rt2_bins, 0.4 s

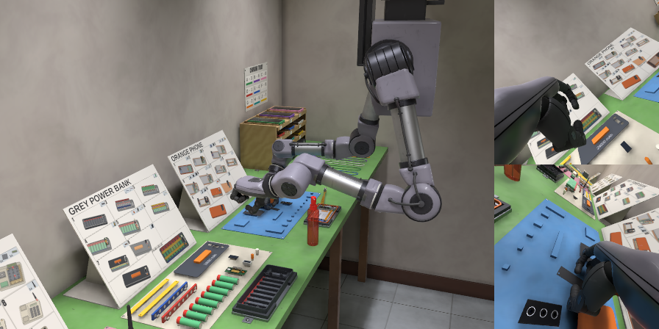R 437 -259 -2, 0 0 -100, 44 90 0, 11, tips 16 29 108, 23 65 109, 5 44 74, -11 40 66, -27 38 59. L 428 230 203, 45 -21 -87, -79 36 -50, 10, tips 16 -29 108, 22 -64 110, 5 -43 74, -11 -40 66, -27 -37 59. Base. Camera 89 1575 758, 22 -93 -30, -97 -23 -2

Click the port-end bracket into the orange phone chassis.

0 128 127 126 128 128 128 220 128 127 128 128 130 129 128 128 128 128 128 128 128 128 128 128 128 128 128 128 128 227 128 128 128 128 128 128 128 128 128 128 128 128 128 128 128 128 128 128
